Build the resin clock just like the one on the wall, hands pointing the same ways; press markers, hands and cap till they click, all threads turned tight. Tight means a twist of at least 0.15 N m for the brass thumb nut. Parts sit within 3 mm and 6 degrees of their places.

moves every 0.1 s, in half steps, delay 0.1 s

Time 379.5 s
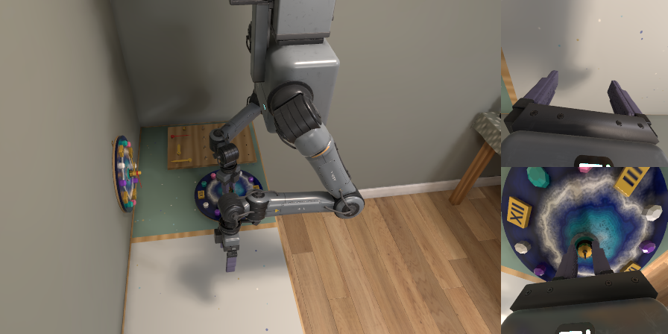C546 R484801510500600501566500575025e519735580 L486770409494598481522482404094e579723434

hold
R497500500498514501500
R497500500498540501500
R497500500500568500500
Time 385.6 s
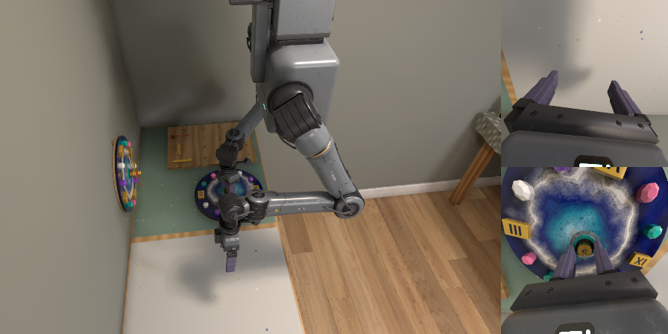C546 R483802510500600500565500424035e528732587 L486770409494598481522482404094e579723434

R500500500500388500500e480506487
R498500501500388500500
R499500498500388500500
R502500499502388499500
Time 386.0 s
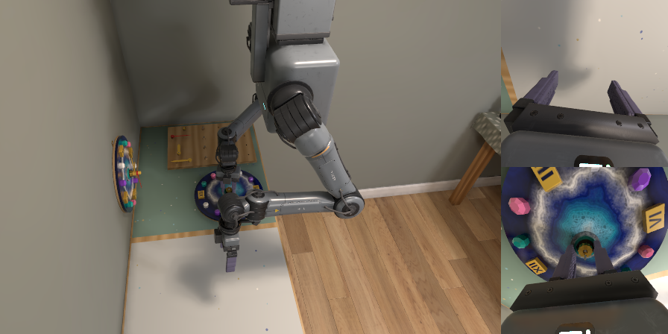C546 R483802510499600500600501500035e525733585 L486770409494598481522482404094e579722434

R502500499502392499500
R500500500500410500500
R498500501500434500465
R500500500502464499500
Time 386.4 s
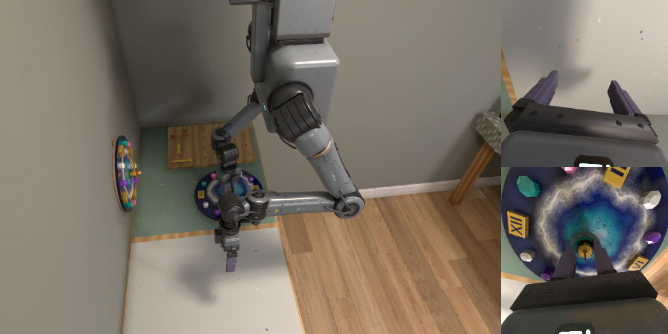C546 R483802510499600500574501568035e519734583 L486770409494598481522482404094e579722434

hold
hold
hold
R499500498500500500500
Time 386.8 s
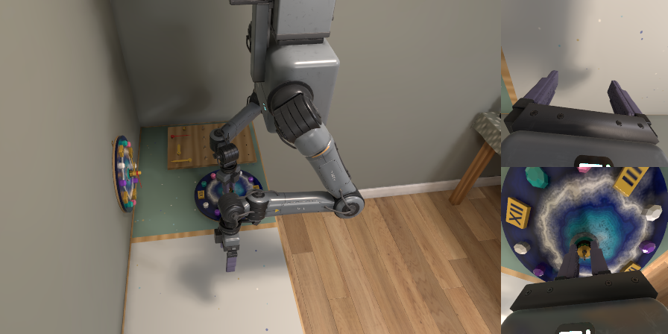C546 R484802510500600501566500575024e519734581 L486770409494598481522482404094e579722434

R499500498500504500500
R499500498498526501500
R499500498498554501500
R499500498500582500500
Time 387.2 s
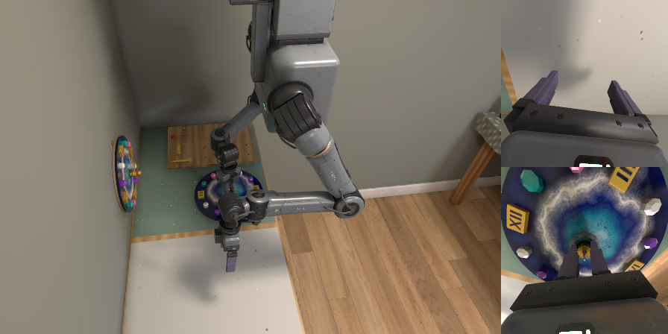C546 R484802510500600500576500565024e519734582 L486770409494598481522482404094e579722434

R499500498500602500500
R499500498498612501500
R499500498498614501500
R499500498500612500500
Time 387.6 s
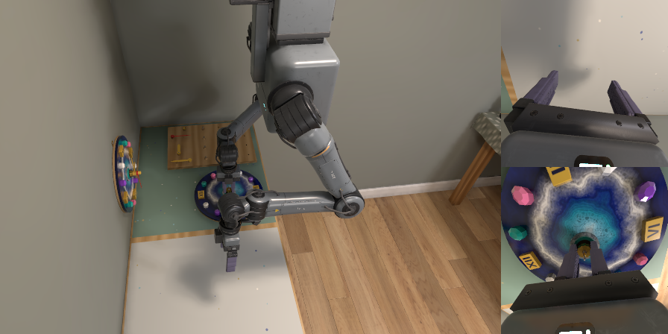C546 R484802510500600501600500494024e525733584 L487770409494598481522482404094e579722434

R499500498500612500500
R499500498498612501500
R499500498498612501500
R499500498500612500500
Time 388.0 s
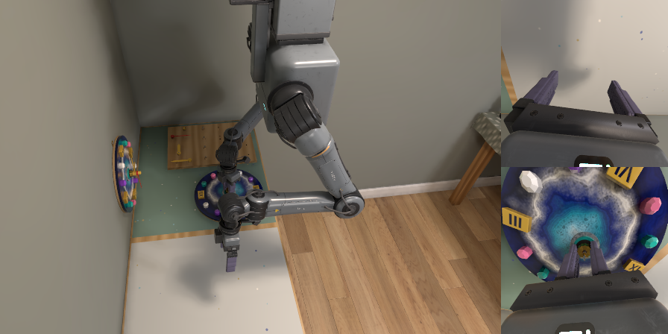C546 R484802510500600500560500420024e528732586 L486770409494598481522482404094e579723434

R497500500500612500500
R497500500500612500500
R497500500500612500500
R497500500501612502500
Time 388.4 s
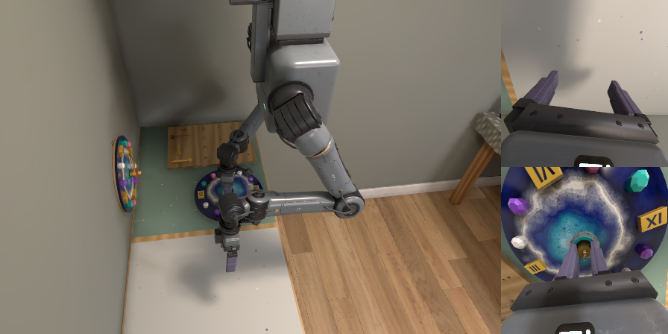C546 R484802510501600500479500402024e530732587 L487770409494598481522482404094e579723434

R497500500501612502500
R497500500500612500500
R497500500500612500500
R498500501500612500500
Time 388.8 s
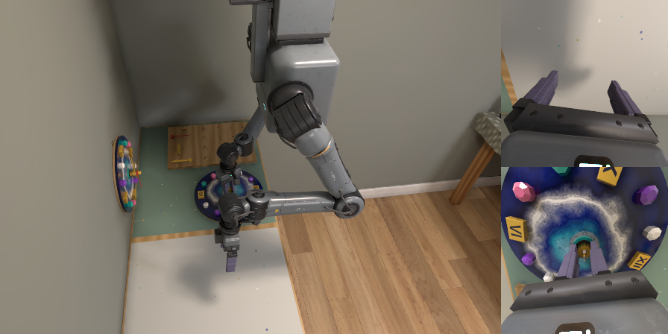C546 R484802510500600500413500451024e530732585 L486770409494598481522482404094e579722434

R498500501500612500500
R498500501500612500500e500504483
R498500501500612500500
R500500500500614500500
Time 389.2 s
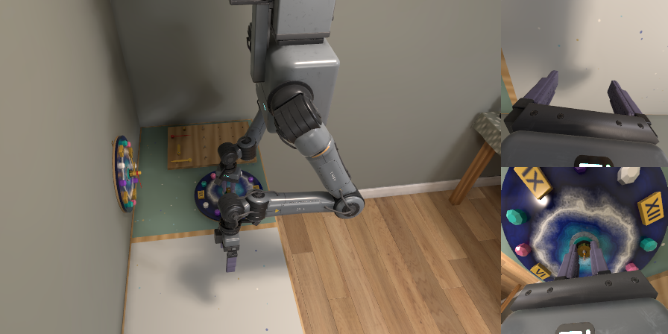C546 R484802510500600500406500534024e529733581 L486770409494598481522482404094e579723434

R500500500500612500500
R500500500500612500500
R500500500500608500500e515502456
R500500500500592500500
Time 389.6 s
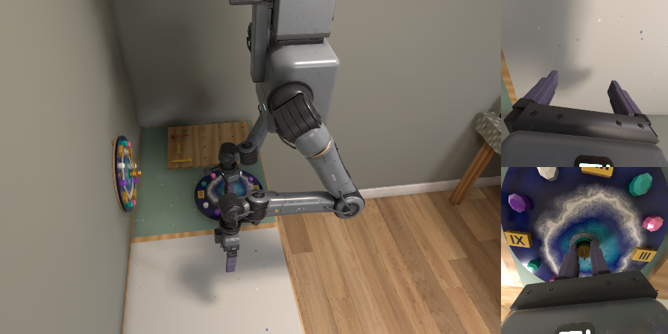C546 R484802510500600500464500593024e530734574 L486770409494598481522482404094e579723434

R500500500500568500500
R500500500500536500500
Re500500497
hold
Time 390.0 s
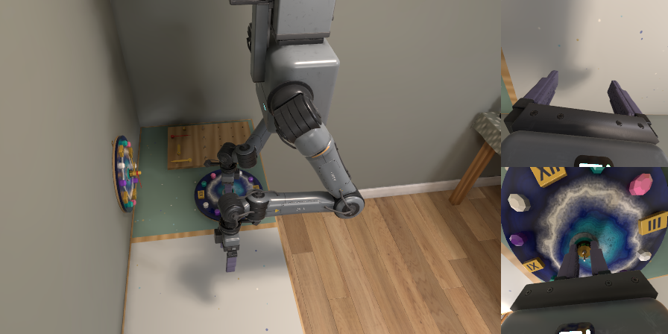C546 R484802510500600500506500600024e535734566 L486770409494598481522482404094e579723434

R500500500500500500500
hold
R500500500500500500511
hold
hold
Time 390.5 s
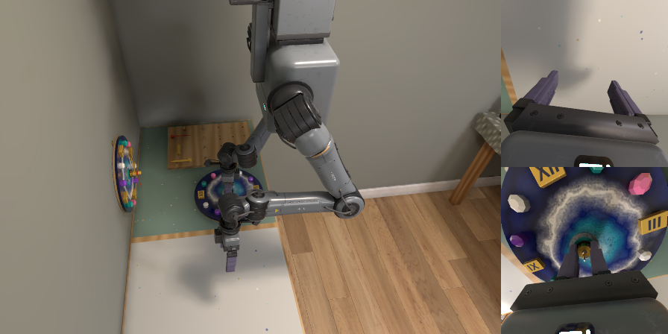C546 R484802510500600500506500600024e534734566 L486770409494598481522482404094e579723434

hold
R500500500500494500500
R499500498500474500500
R499500498500448500500
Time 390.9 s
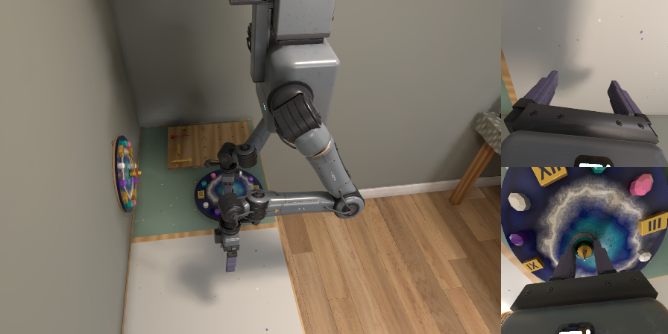C546 R484802510500600500501500600035e534734567 L486770409494598481522482404094e579723434

R500500500500418500500
R501500502500396500500
R501500502500390500500
R499498498500390500500
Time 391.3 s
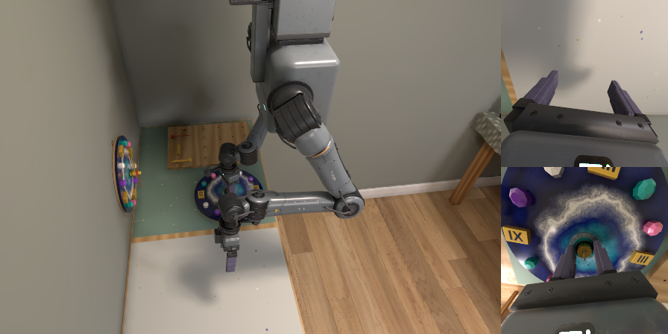C546 R484802510500600500440500580035e530734574 L486770409494598481522482404094e579723434

R499498498499388498500
R500500500499388498500
R503500500499388498500
R500500500498388501500
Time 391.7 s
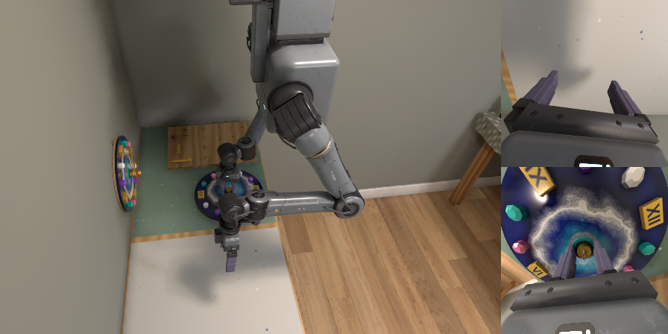C546 R484802510500600500400500507035e529733581 L486770409494598481522482404094e579723434

R500500500498388501500
R502500499500388500500
R500500500499388498500
R498500501499388498500
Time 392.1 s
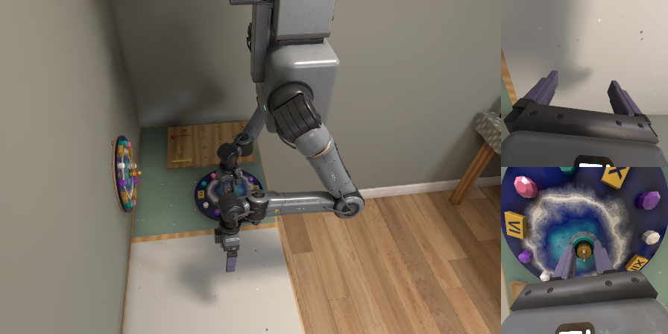C546 R484802510500600500430500429035e529732585 L486770409494598481522482404094e579723434

R502500499500390500500
R500500500500390500500
R500500500500388500500
R500500500500388500500
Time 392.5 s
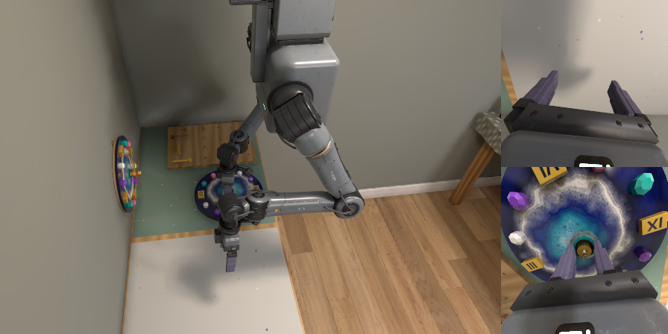C546 R484802510500600500507500400035e529732587 L486770409494598481522482404094e579723434

R499500498500388500500
R499500498500388500500
R500500500500388500500
R500500500502388499500e485506484
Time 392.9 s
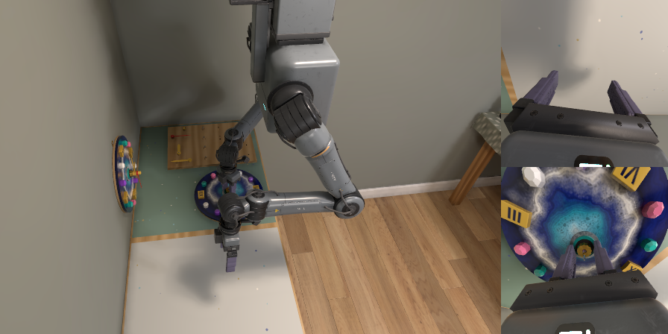C546 R483802510499600500580501440035e528732587 L486770409494598481522482404094e579723434

R502500499502388499500
R499500498500388500500
R501500502499388498500
R500500500500392497500
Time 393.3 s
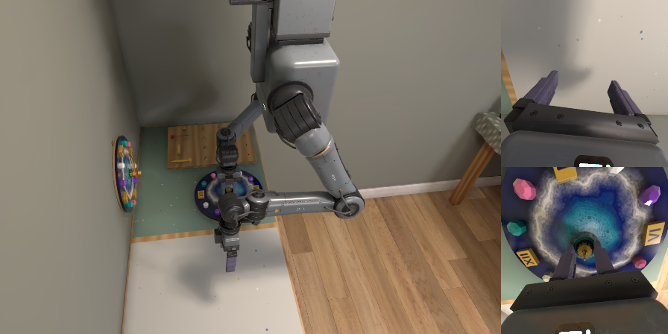C546 R484802510499600500598501522035e523733585 L486770409494598481522482404094e579723434

R502500499502410499500
R500500500500434500465
R500500503500464500500
R500500500500488500500
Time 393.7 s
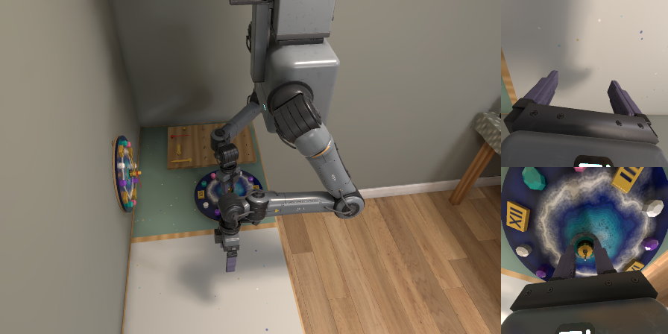C546 R483802510500600500568500574035e519734582 L486770409494598481522482404094e579723434

hold
R499500498
hold
R499500498500506500500
R499500498500526500500
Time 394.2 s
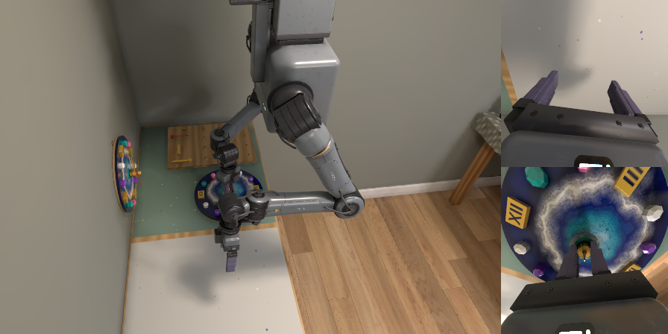C546 R484802510500600500566500575024e519734582 L486770409494598481522482404094e579723434

R499500498500554500500
R499500498500582500500
R499500498500602500500
R499500498500612500500
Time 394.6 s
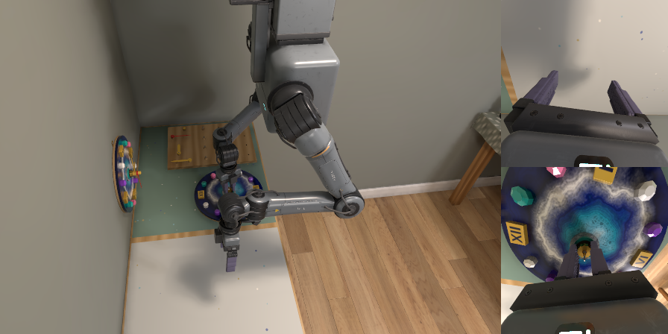C546 R484802510500600500589500545024e522734583 L486770409494598481522482404094e579723434

R499500498500612500500
R499500498500612500500
R499500498500612500500
R499500498500612500500
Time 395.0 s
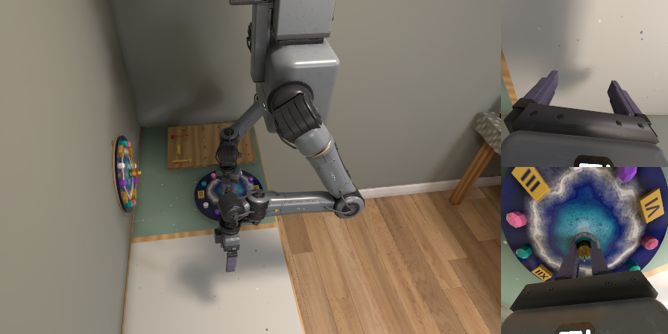C546 R484802510500600501593500462024e527733586 L487770409494598481522482404094e579723434

R499500498500612500500
R499500498500612500500
R499500498500612500500
R499500498500612500500
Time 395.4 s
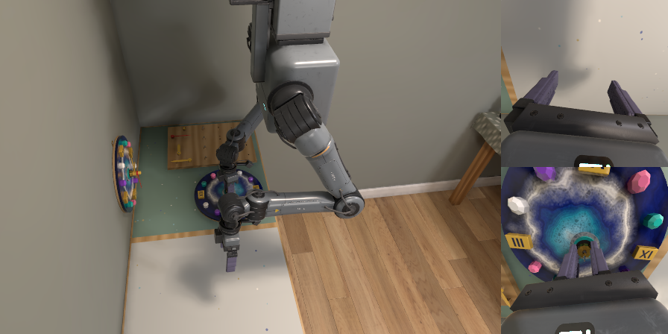C546 R484802510501600500532500405024e529732587 L486770409494598481522482404094e579723434

R499500498500612500500
R499500498500612500500
R497500500500612500500
R497500500500612500500
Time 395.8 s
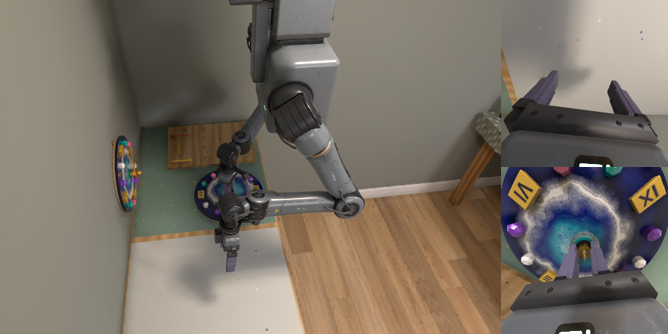C546 R484802510501600500450500414024e530732586 L486770409494598481522482404094e579723434

R497500500500612500500
R499500498500612500500e497502490
R499500498500612500500
R500500500500612500500
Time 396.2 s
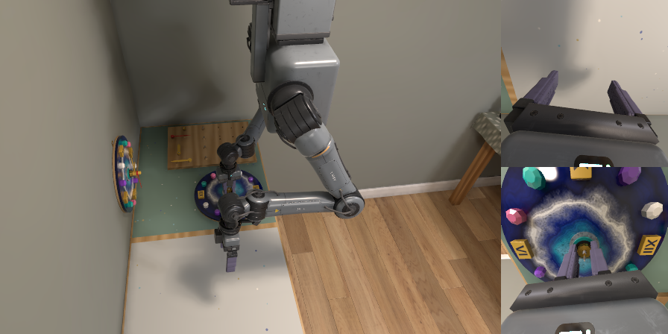C546 R484802510500600499402500481024e530733583 L486770409494598481522482404094e579723434

R500500500500612500500
R500500500500614500500
R500500500500614500500
R500500500500612500500
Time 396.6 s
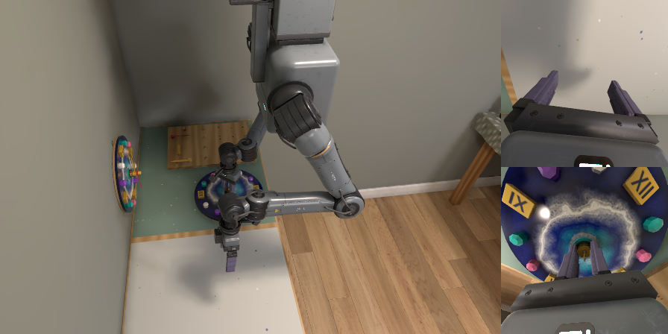C546 R484802510500600499422500562024e530734578 L486770409494598481522482404094e579723434

R499500498500608500500e515502454
R499500498500590500500
R499500498500568500500
R502500499500538500500
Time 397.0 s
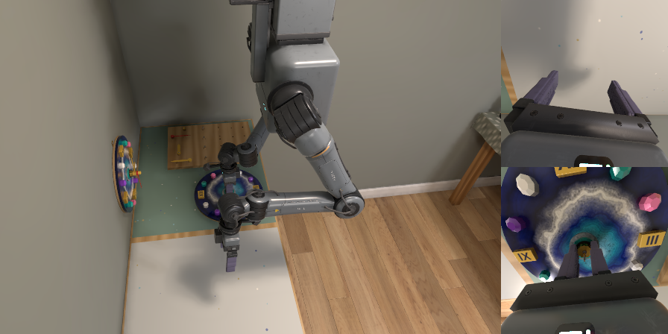C546 R484802510499600500489500599024e533734569 L486770409494598481522482404094e579722434

hold
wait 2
R500500497500498500510
hold
hold
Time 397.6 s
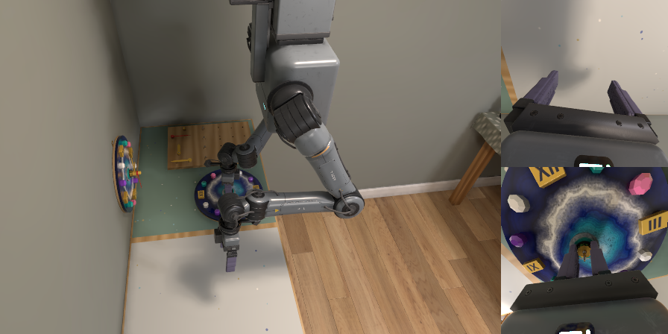C546 R484802510499600500506500600024e536734565 L486770409494598481522482404094e579722434

hold
R500502500
hold
R500500500500486500500
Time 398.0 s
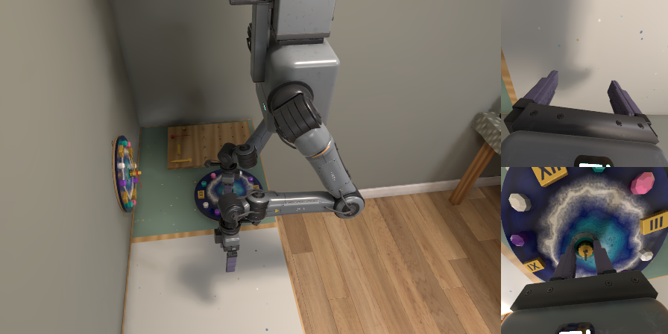C546 R484802510499600500505500600034e536734565 L486770409494598481522482404094e579722434

R500500500500462500500e477504530
R498500501500432500500
R500500503500406500500
R500498500500392500500
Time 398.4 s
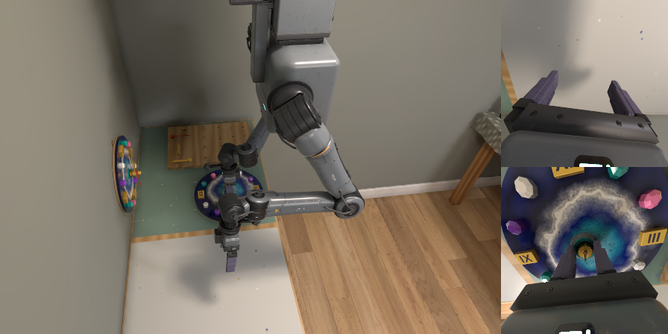C546 R483802510499600500477500597034e532734570 L486770409494598481522482404094e579723434

R502498499499388498500
R500500500499388498500
R502500499500388500500
R500498500500388500500
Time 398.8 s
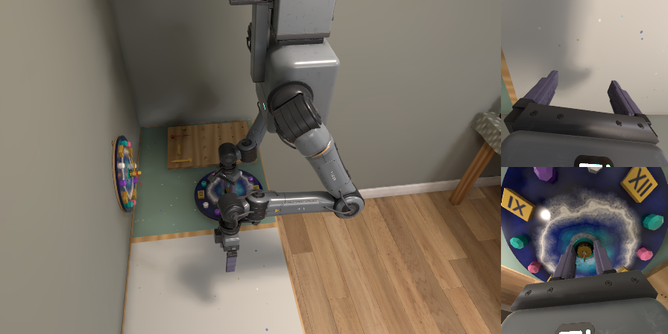C546 R484802510500600500412500548034e530734579 L486770409494598481522482404094e579723434

R498500501500388500500
R500500500499388498500
R502500499499388498500
R502500499500390500500
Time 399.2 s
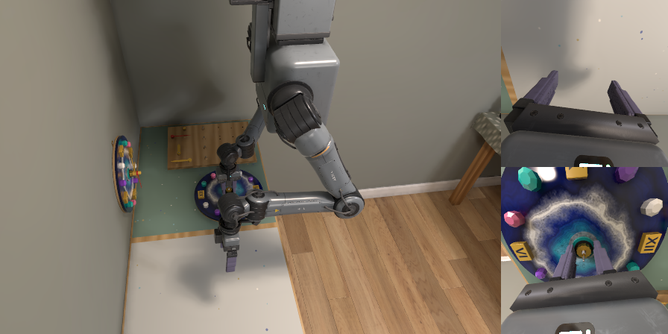C546 R483802510500600500406500465034e529733584 L486770409494598481522482404094e579723434

R500500500500388500500
R498500501499388498500
R502500499499388498500
R502500499500388500500
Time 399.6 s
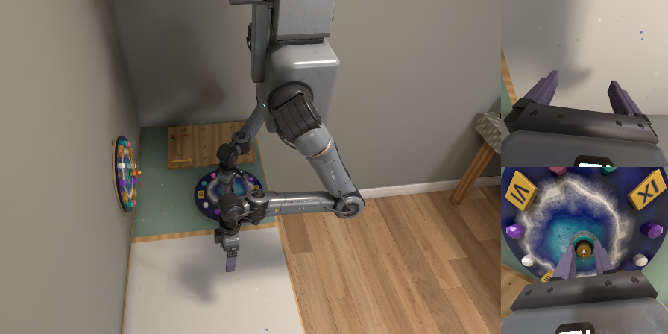C546 R483802510500600501465501406034e529732587 L486770409494598481522482404094e579723434

R497500500500388500500
R499500498499388498500
R502500499499388498500
R500500500500388500500
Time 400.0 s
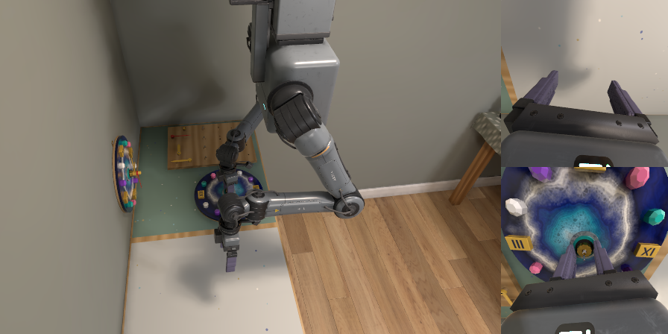C546 R483802510500600500548500412034e528732587 L486770409494598481522482404094e579723434

R498500501500388500500
R500500500500388500500e480506487
R502500499500388500500
R498500501500390500500
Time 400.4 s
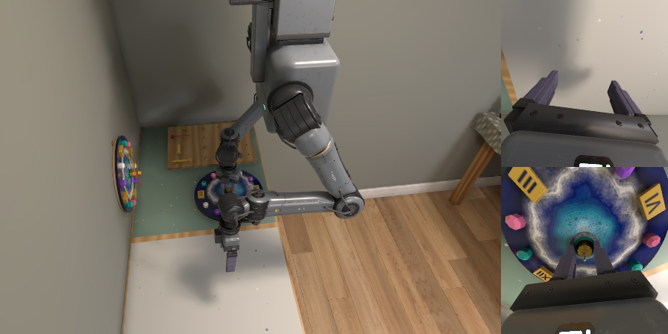C546 R484802510500600500598500479034e525733586 L486770409494598481522482404094e579723434

R500500500502388499500
R502500499502400499500
R500500497500420500500
R501500502500448500493
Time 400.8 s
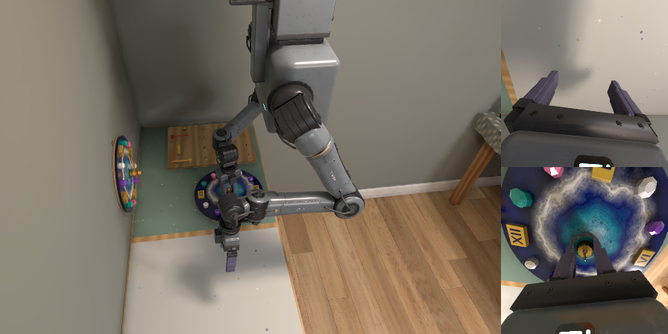C546 R483802510499600500582500557034e520734583 L486770409494598481522482404094e579723434

R500500503502478499500
hold
hold
hold
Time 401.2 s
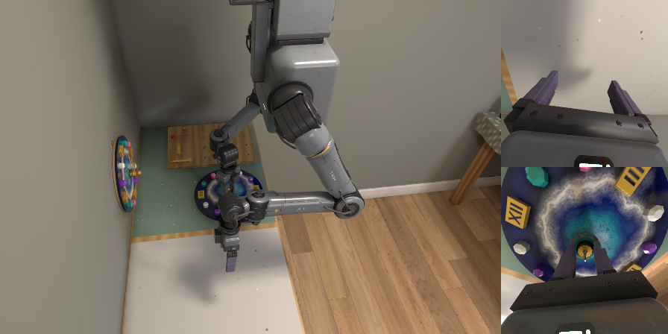C546 R484802510500600500566500575034e518734581 L486770409494598481522482404094e579723434

hold
hold
hold
hold
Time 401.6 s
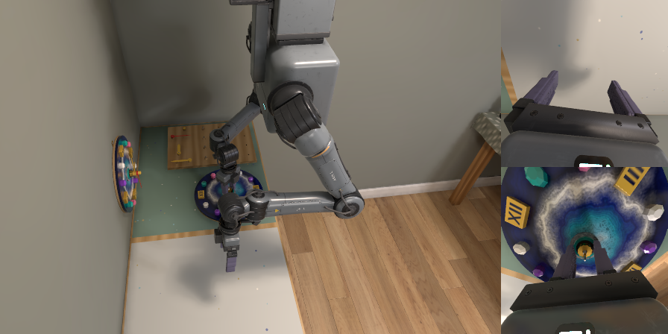C546 R484802510500600500566500575029e518734581 L486770409494598481522482404094e579723434

R500500500500500500493
hold
hold
R499500498498514501500
